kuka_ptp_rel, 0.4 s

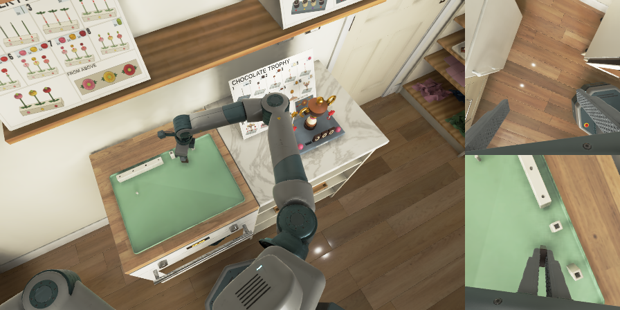R joints 82 59 -90 104 -99 75 -161, 622 -356 927, 16 8 -98, 45 -89 0, 11. L joints 100 -7 90 92 81 91 95, 560 554 1071, 0 0 -100, 0 -100 0, 128. Torso joints 734. Base. Camera 119 8 2063, 25 -38 -89, -85 -52 -2

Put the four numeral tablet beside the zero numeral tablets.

R: PTP_REL {A1 2.00, A2 2.18, A3 1.18, A4 2.35, A5 1.78, A6 2.53, A7 -0.17}
R: GRIP(7.5)
L: PTP_REL {A1 0.03, A2 -0.03, A3 -0.01, A4 0.10, A5 -0.01, A6 -0.01, A7 -0.08}
